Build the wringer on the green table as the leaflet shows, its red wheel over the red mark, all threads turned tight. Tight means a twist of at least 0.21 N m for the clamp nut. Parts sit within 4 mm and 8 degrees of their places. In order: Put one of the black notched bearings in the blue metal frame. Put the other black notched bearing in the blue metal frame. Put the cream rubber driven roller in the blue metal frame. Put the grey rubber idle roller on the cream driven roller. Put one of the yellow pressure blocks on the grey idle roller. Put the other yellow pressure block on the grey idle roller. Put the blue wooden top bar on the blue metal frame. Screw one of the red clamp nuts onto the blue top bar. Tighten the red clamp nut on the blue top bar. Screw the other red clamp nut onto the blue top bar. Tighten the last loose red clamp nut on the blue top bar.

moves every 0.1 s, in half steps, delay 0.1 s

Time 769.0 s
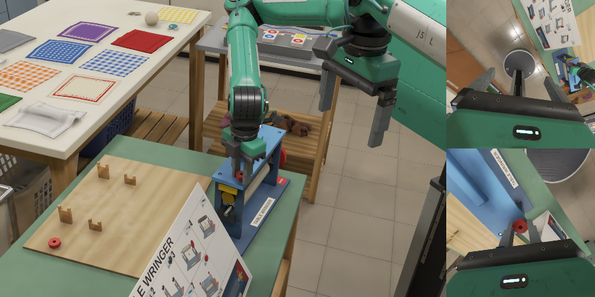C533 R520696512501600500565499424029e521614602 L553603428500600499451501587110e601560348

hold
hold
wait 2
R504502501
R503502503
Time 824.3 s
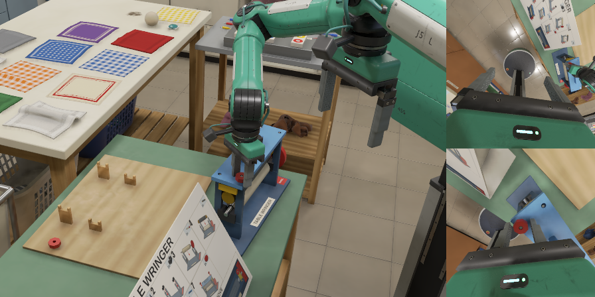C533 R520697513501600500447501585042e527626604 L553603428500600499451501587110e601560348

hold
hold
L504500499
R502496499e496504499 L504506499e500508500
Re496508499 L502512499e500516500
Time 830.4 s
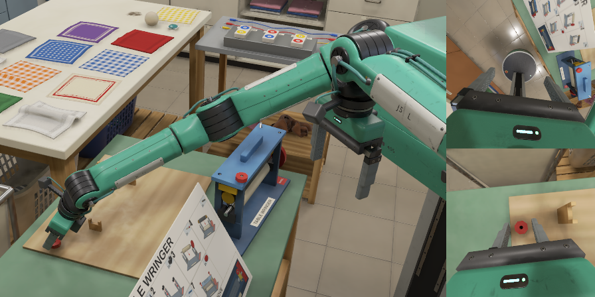C533 R398743500451587510519500598048e505661529 L553628428500600499451501587110e600585348

R505500503e500500484
Re499498485
hold
R506496499500500500460
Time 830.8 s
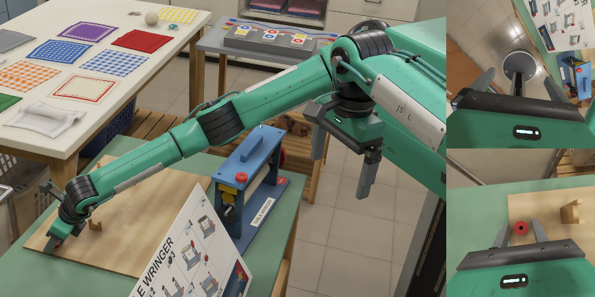C533 R398746500451586510519500598048e505662527 L553628428500600499451501587110e601585348

R506496499500500500460
R506494499500500500462
R506494501
R506492501
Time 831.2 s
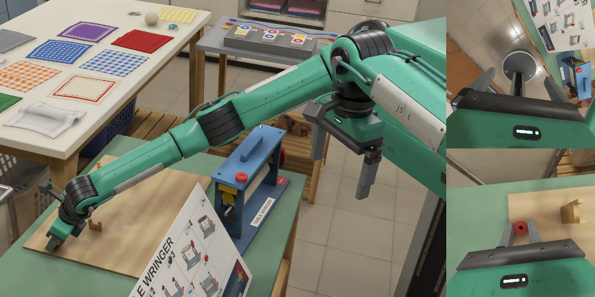C533 R398746500451587510519500598029e505662527 L553628428500600499451501587110e601585348

R506480501
R506460501
R505434503
R506416501
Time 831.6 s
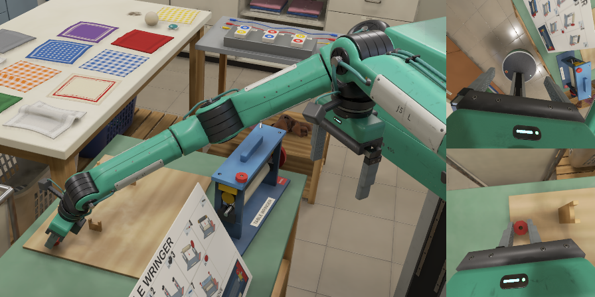C533 R398742500451586510519500598029e505662532 L553628428500600499451501587110e601585348

R504422501
R504442499
R504468499
hold
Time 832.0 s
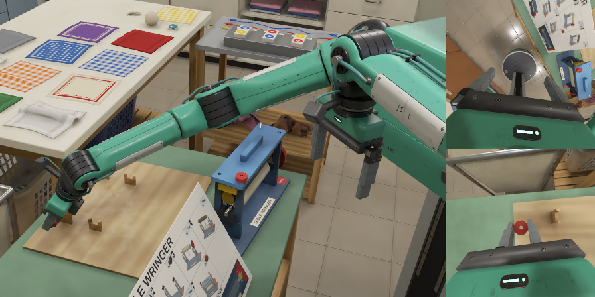C533 R398727500451587510519500598029e503658543 L553628428500600499451501587110e601585348

R502496500
hold
R506496501500498500500
R515492508502492500500
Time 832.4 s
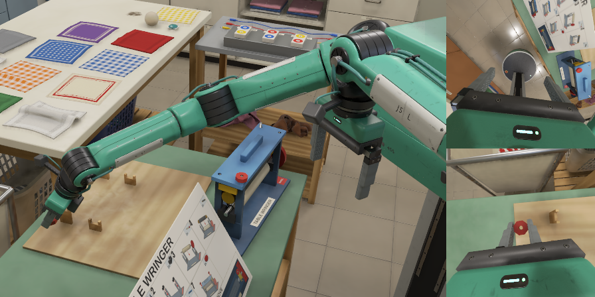C533 R398725500451587510519500598029e503658543 L553628428500600499451501587110e601585348

R529488517500486502500
R554480530500472502500
R578470544500460500500
R594466552500450498500
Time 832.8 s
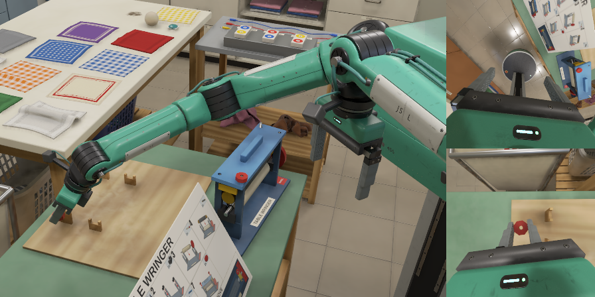C533 R404723503449586504507500600029e506659557 L553628428500600499451500587110e601585348

R600464553499446498500
R604464554499444498500
R606464553500444500500
R608464553500446500500
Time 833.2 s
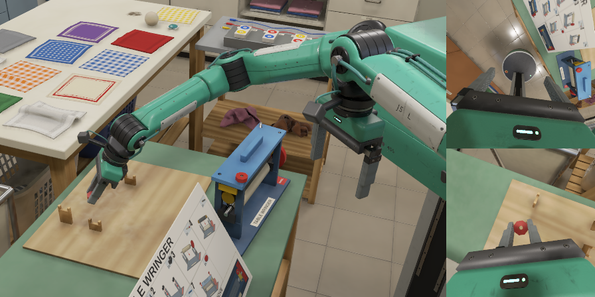C533 R426716515452586485469500595029e516653589 L553628428500600499451501587110e601585348

R608464555500446498500
R606464555500444498500
R606464555499444498500
R607462557499444498500
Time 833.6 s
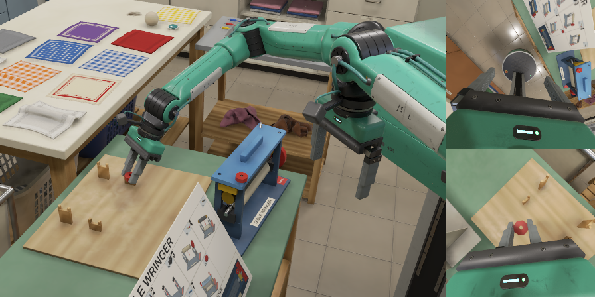C533 R449708527462587467433499575029e530635612 L553628428500600499451501587110e601585348

R609462558500446500500
R609462558500446500500
R609462558499444498500e557404528
R609464560499444498500e560414523
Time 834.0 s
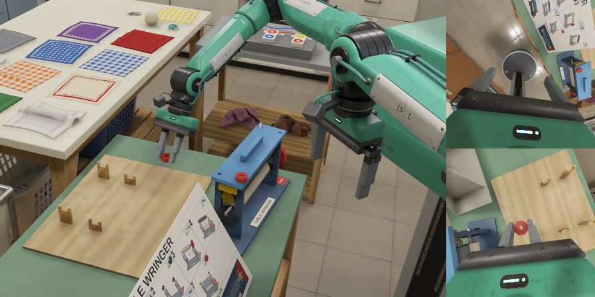C533 R472701540478587455409499542029e543611624 L553628428500600499451501587110e601585348

R609464560498444500500e565426520
R611462560500444500500
R610462562500446500500
R610462564500446498500
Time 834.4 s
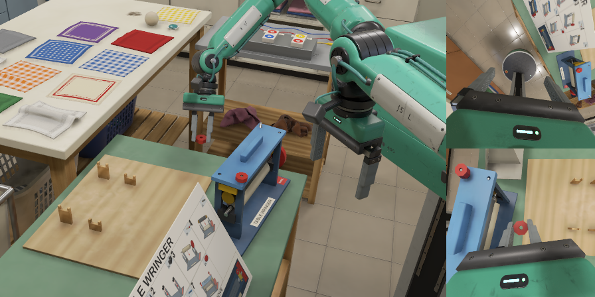C533 R495693553499587450400499502029e558593628 L553628428500600499451501587110e601586348

R610462564500444498500
R610464564500444500500
R604466563498448500500
R593468556500454498500
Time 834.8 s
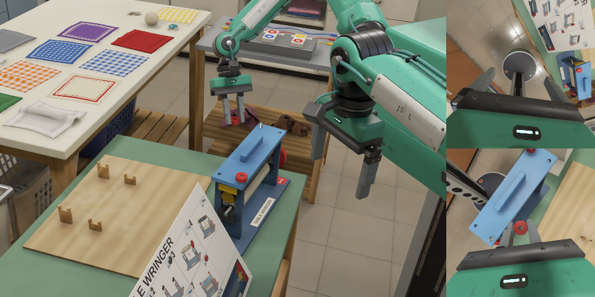C533 R519686567518587454408499462029e574581630 L553628428500600499451501587110e601586348

R575476545500462498500
R554492534500472498500
R532506520500482500500
R517512508
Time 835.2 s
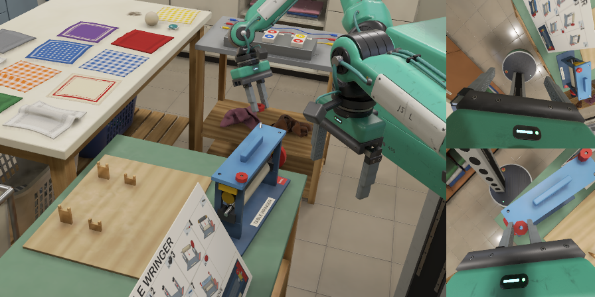C533 R535681578531587461422500437029e584575628 L553628428500600499451501587110e601586348

R508510502500498500500
hold
R502500500
hold
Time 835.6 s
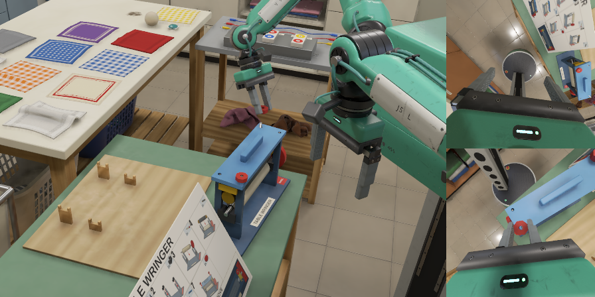C533 R537683579533587462424500434029e584575629 L553628428500600499451501587110e601586348

hold
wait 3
R502500499
R502504499502498500500
R500506498
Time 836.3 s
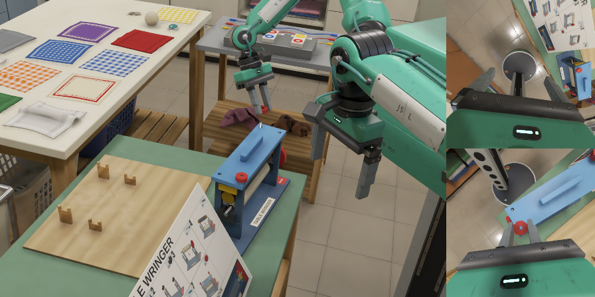C533 R537684579533587462424500435029e584575629 L553628428500600499451501587110e601586348

R500508498
R502508499
R502508499
R502508499
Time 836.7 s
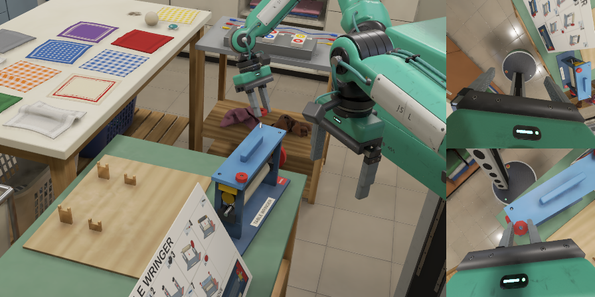C533 R537686579533587463425501434029e582576629 L553628428500600499451501587110e601586348

R504510499
R504510501
R502508500
R502508499
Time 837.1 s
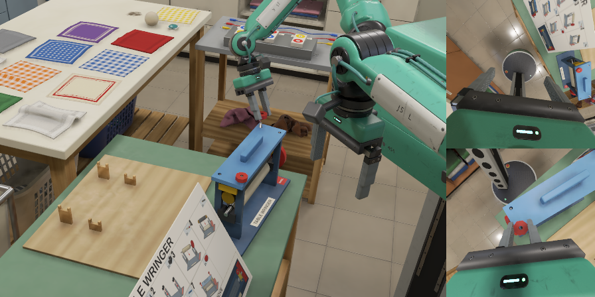C533 R537688579533587463425500434029e581577629 L553628428500600499451501587110e601586348

R502508499
R502510500
R502510500
R504508499
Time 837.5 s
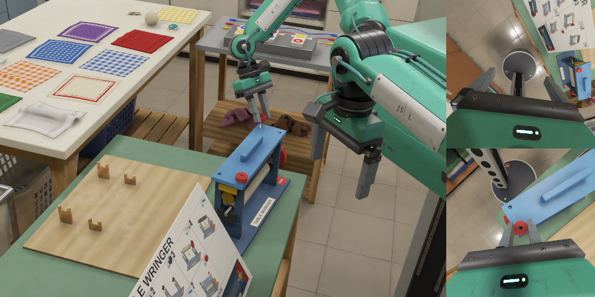C533 R537691579533587463425500434029e579578629 L553628428500600499451501587110e601586348

R504508499
R502508499
R502508499
R502506499
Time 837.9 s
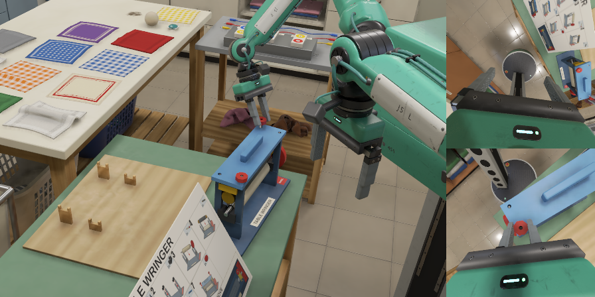C533 R537693579533587463425500434029e578579629 L553628428500600499451501587110e601586348

hold
hold
R502498499
hold
R502498499500500500510
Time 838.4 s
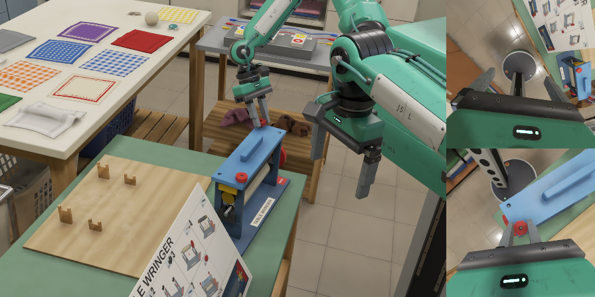C533 R537694579533587463425500434029e577580630 L553628428500600499451501587110e601586348

hold
hold
hold
R504498501503500503500
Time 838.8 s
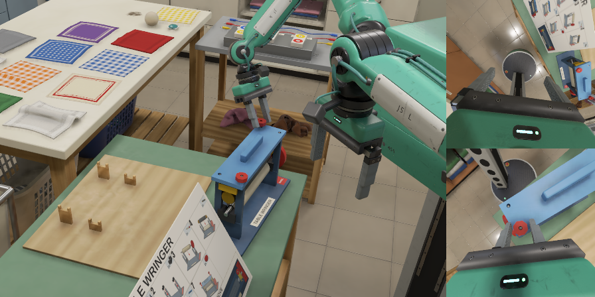C533 R537694579533587463425501434039e577580630 L553628428500600499451501587110e601586348

R502500500508500508500
R501502502519500515500e505484495
R501502504529500524500
R499502504534500531500
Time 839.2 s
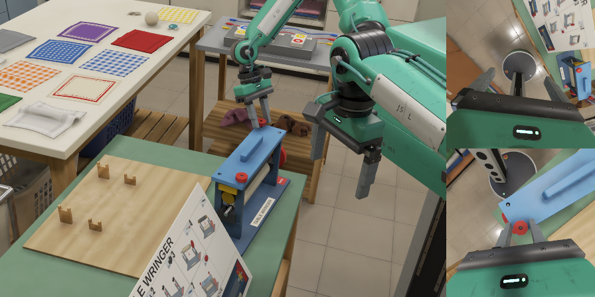C533 R537695579528591470425501434039e578578629 L553628428500600499451501587110e601585348

R499500504536500531500
R497498503532500528500
R497498503525500523500
R499498504515500516500
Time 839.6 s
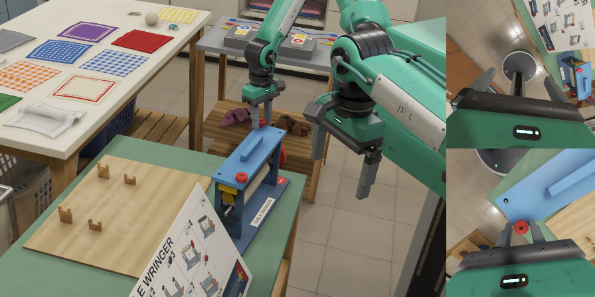C533 R536695580507600494425501434039e576569624 L553628428500600499451501587110e601585348

R501498502506500508500
R502498500501500502461
hold
hold
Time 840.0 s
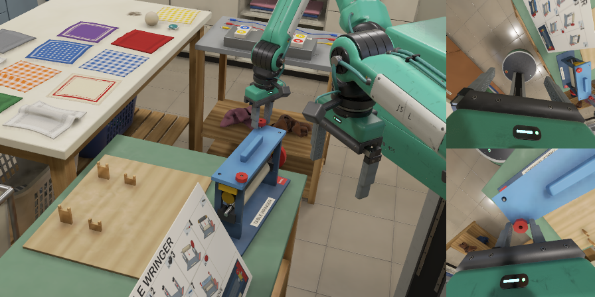C533 R536695580500600501425500434031e575568624 L553628428500600499451501587110e600585348

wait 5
R502500499
hold
hold
R502502499500528500500
R502502499500560500500
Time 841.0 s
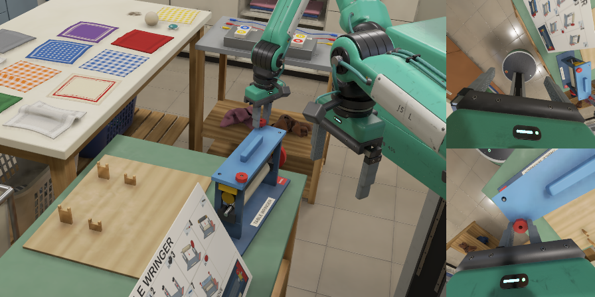C533 R536695580500600501423500436029e575568624 L553628428500600499451501587110e601585348

R502502499500586500500e511524513
R502502499500602502500
R502502499500610502500
R502502499500612502500
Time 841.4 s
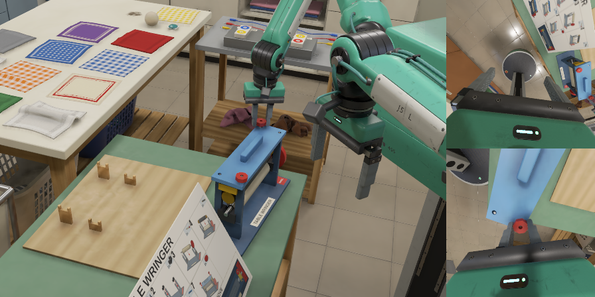C533 R536695580500600501400500498029e578572626 L553628428500600499451501587110e600586348

R500502498500612502500
R500502498501612504500e513526514
R500502498501612504500
R500502498501612504500
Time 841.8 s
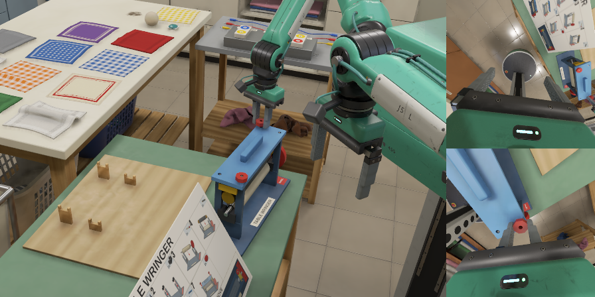C533 R536695580501600501432500574029e581575628 L553628428500600499451501587110e600586348

R500502498501610504500
R500502500501610504500e512524511
R500502500501612502500
R500502500501612502500
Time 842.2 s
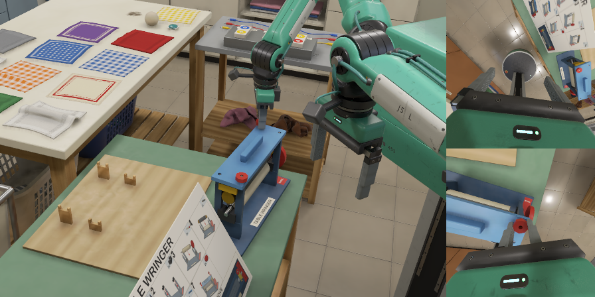C533 R536695580501600501509499600029e584579630 L553628428500600499451501587110e600586348

R500502500501612504500e512524509
R500502500501612502500
R500502500501612502500
R500502500501612502500
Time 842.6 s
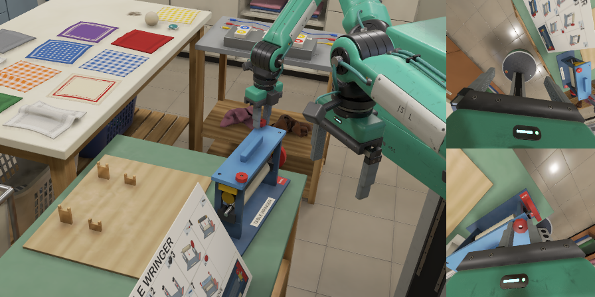C533 R536695580501600501580499559029e587583632 L553628428500600499451501587110e600585348

R502502500501612502500e511526507
R502502500501604502500
R502502500501570502500
R502502500501534502510
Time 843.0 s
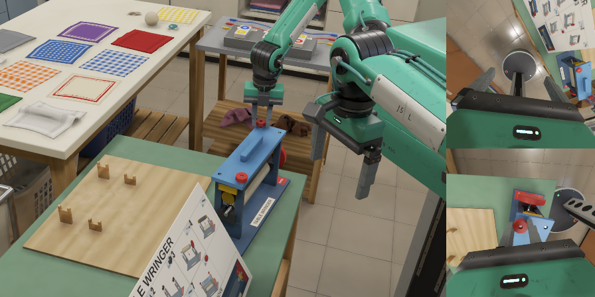C533 R536695580501600500599499486029e590588633 L553628428500600499451501587110e600586348

R502500500501510502500
R502498500501494502500
R502496500500466500500
R502496500500438500500
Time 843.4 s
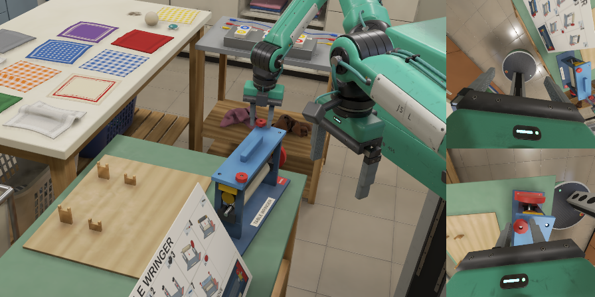C533 R536695580500600501599500484039e590588634 L553628428500600499451501587110e600586348

R502498499500412500500e490490498
R502498499500394500500
R504498501500386500500
R502498500500384498500e485484494
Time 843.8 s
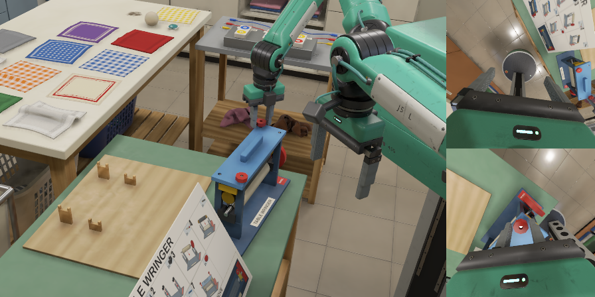C533 R536695580500600501585500552039e588585633 L553628428500600499451501587110e601585348

R502498499500384498500
R502498499500382500500
R504498499500382500500
R502498499500384500500e485486492
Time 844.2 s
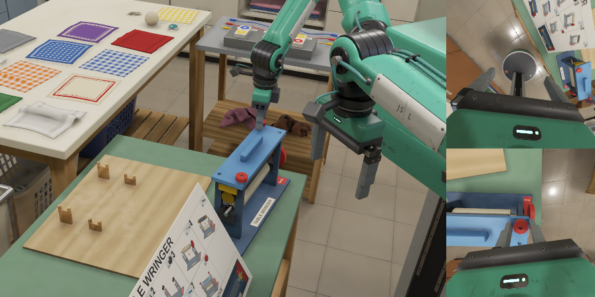C533 R536695580500600501513499599039e585580631 L553628428500600499451501587110e601586348

R502498499500382498500
R502498500500382498500
R502498500500384500500e485486492
R502498500500384500500
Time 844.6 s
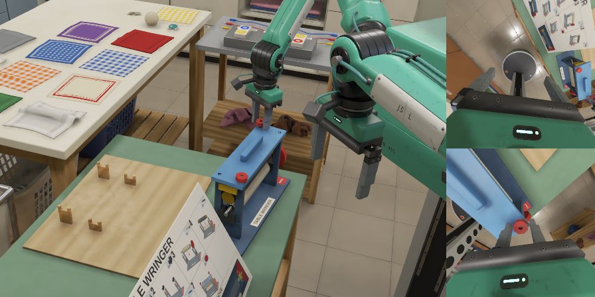C533 R536695580500600501431500572039e582576629 L553628428500600499451501587110e601586348

R504498499500384498500
R504498499500384498500
R502498499500382500500e486486490
R502498499500384498500
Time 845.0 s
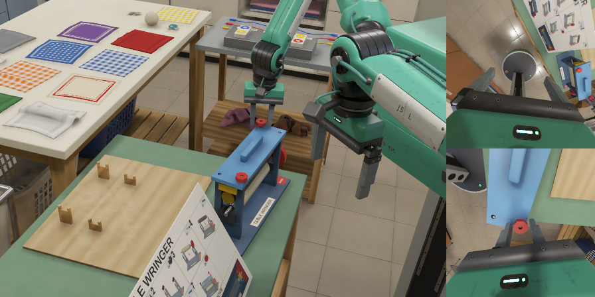C533 R536695580500600501400500491039e578572627 L553628428500600499451501587110e600585348

R502498499500384498500
R502498500500384498500
R502498500500384498500e482484487
R504498501500382498500
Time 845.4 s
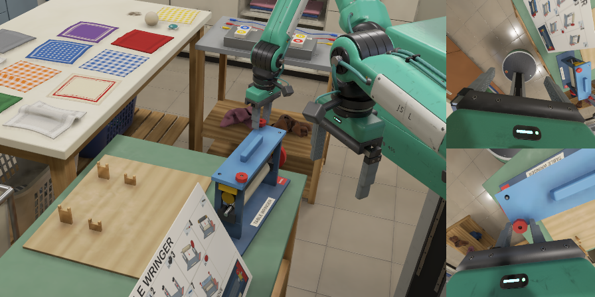C533 R536695580500600501443501418039e574568624 L553628428500600499451501587110e600585348

R502498499500382500500
R502498499500386500500
R502498499500400498500
R502498499500420498500
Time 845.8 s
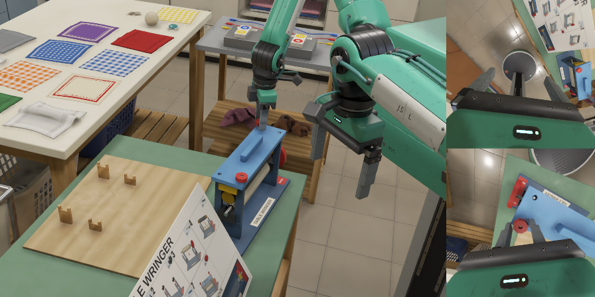C533 R536695580500600501527501404039e570564620 L553628428500600499451501587110e601586348

R502498500500456500500
R504498501500486500500
hold
hold
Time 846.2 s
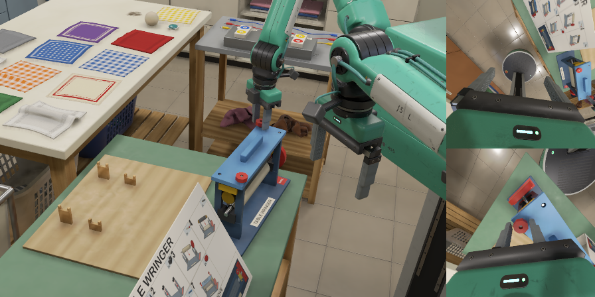C533 R536695580500600501553500415039e568562618 L553628428500600499451501587110e600586348

R502498499500502500461
R502498499500508502500e505508505
R502498500501532502500e510512511
R502498500500560502500
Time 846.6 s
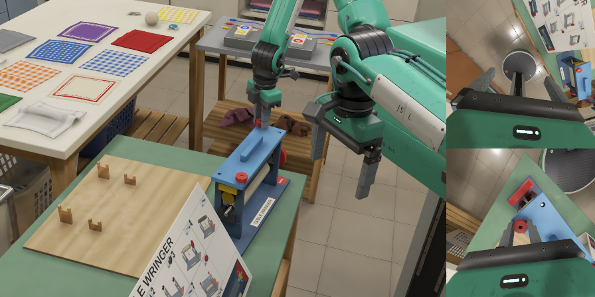C533 R536695580500600501548501412029e568562619 L553628428500600499451501587110e600586348

R502498500500588502500
R502498500501606502500
R502498500500610502500
R502498499500612502500e520524519
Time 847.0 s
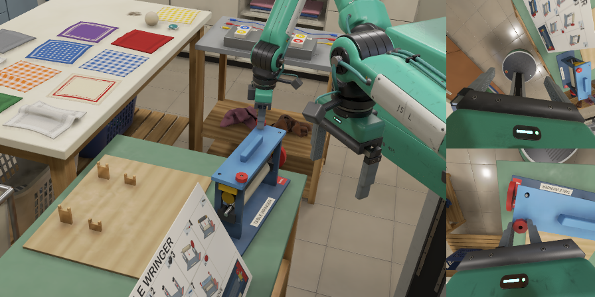C533 R536695580500600501481501402029e572565622 L553628428500600499451501587110e601586348

R502498499501614502500
R502498499501612502500
R502498499501614504500
R502498499501614504500e519522513
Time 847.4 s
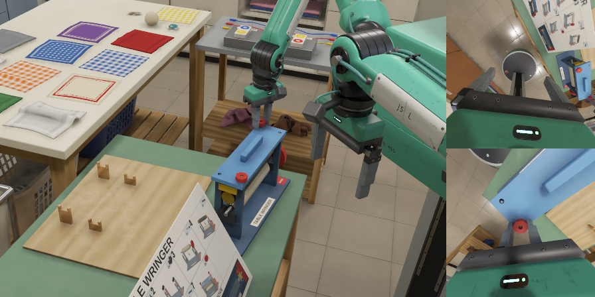C533 R536695580501600501413501451029e576570625 L553628428500600499451501587110e600585348

R502498499499614504500
R502498499499614504500
R500498498501614504500
R500498498501612504500e516522512
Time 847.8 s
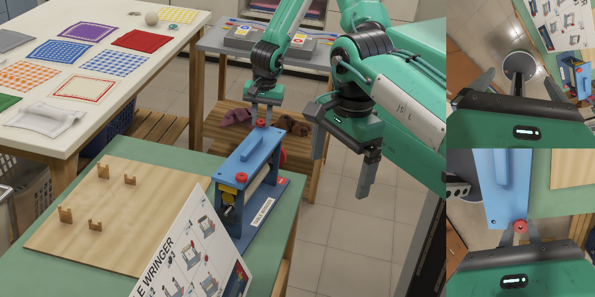C533 R536695580501600501406501534029e580574627 L553628428500600499451501587110e601586348

R500498498501614504500
R500498498501612504500
R500498500501612504500e514522510
R500498500501612504500
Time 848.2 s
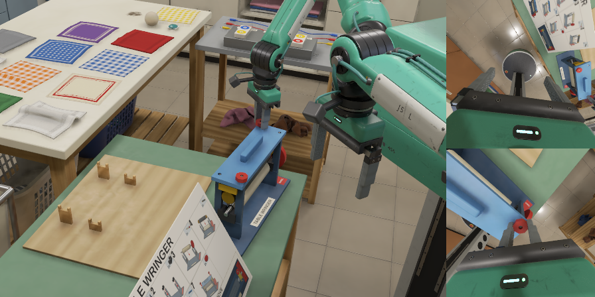C533 R536695580501600500465500594029e583577629 L553628428500600499451501587110e601586348

R500498500501614504500
R500498500501614502500e512522509
R500498500501614502500
R500498500501612502500
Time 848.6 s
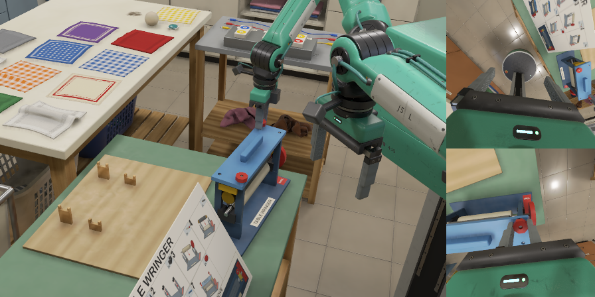C533 R536696580501600500549500587029e586582631 L553628428500600499451501587110e601586348

R500498500501612502500e509522506
R502498500503612503500
R502498500501612502500
R502498500501606502500e511522507
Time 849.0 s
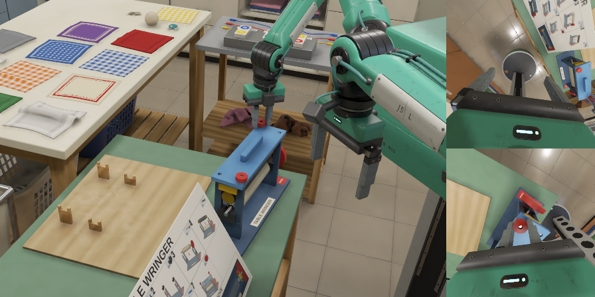C533 R536696580500600500598500520029e589586633 L553628428500600499451501587110e600586348

R502498500501570502500
R502498500501532502510
hold
R502498500501494502500
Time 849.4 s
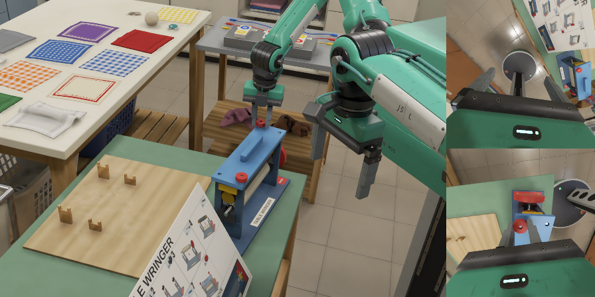C533 R536696580501600501597500476038e590589634 L553628428500600499451501587110e600585348

R502498499500468500500
R502498499500442500500
R502498500500416500500
R502498500500400500500e487486493
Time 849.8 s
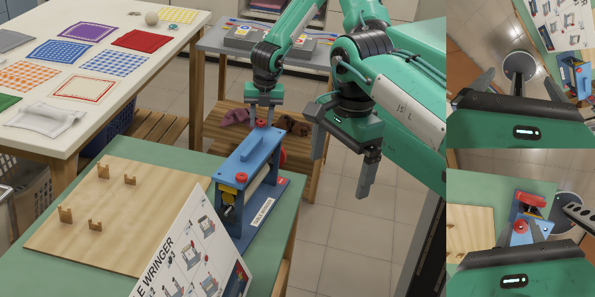C533 R536696580500600501600500507039e590587633 L553628428500600499451501587110e600585348

R504498499500394498500
R502498499500392498500
R502498499500390500500e487488495
R502498499500392500500
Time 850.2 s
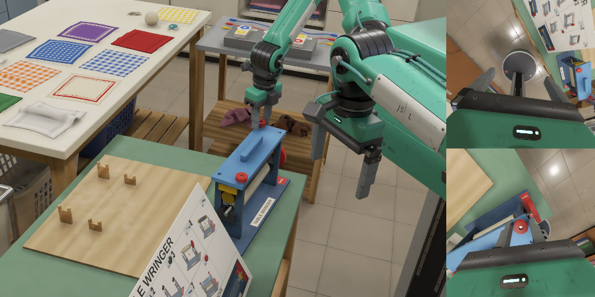C533 R536696580501600501563499578039e587583632 L553628428500600499451501587110e601586348

R504498499500392500500
R504498501500390498500
R502498500500392498500e487488495
R502498499500392500500
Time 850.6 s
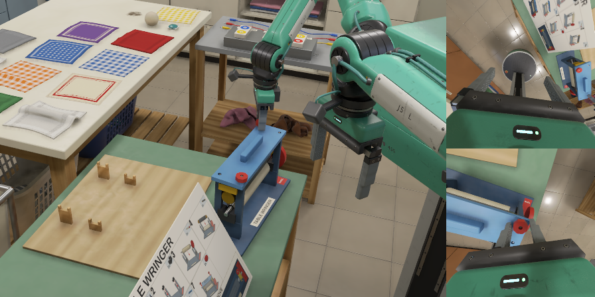C533 R536696580500600501485499599039e584579630 L553628428500600499451501587110e600585348

R502498499500390500500
R502498499500390498500
R502498499500392498500e485488492
R502498500500394500500
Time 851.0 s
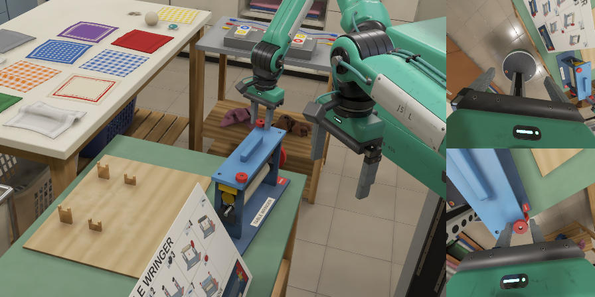C533 R536696580500600501417500556039e581576629 L553628428500600499451501587110e601585348

R504498501500392500500
R504498499500390498500
R502498499500392498500e482488491
R502498499500390498500
